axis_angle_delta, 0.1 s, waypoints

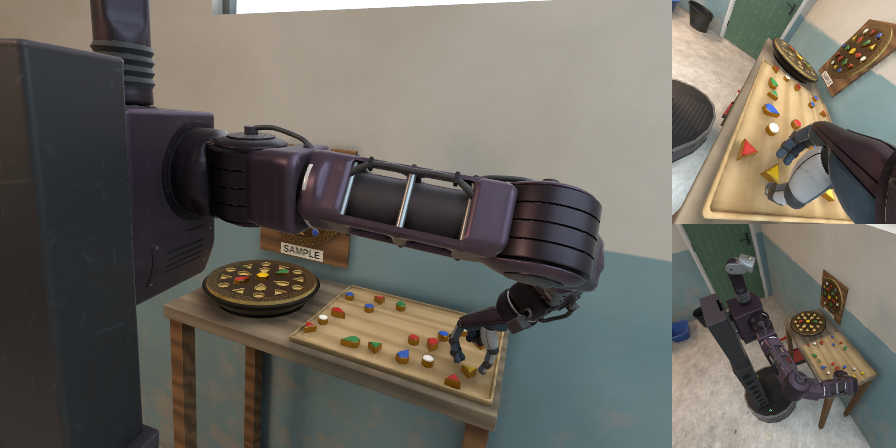R 325 -447 32, 0 0 -100, 49 87 0, 30, tips 13 18 104, 20 61 105, 5 61 105, -8 33 55, -18 33 50. Base. Camera -351 -411 422, 92 31 -25, 33 -94 7

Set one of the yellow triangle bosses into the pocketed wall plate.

position: 0.0 0.0 -0.7; rotation: 0.04 -0.08 -1.00 0.8; gripper: 2.4; thumb: 0.0 0.3 0.0; index: 0.0 -0.2 0.0; middle: 0.0 -0.2 0.0; ring: 0.0 0.0 -0.1; little: 0.0 0.0 -0.1
base: 0.0 0.0 0.0
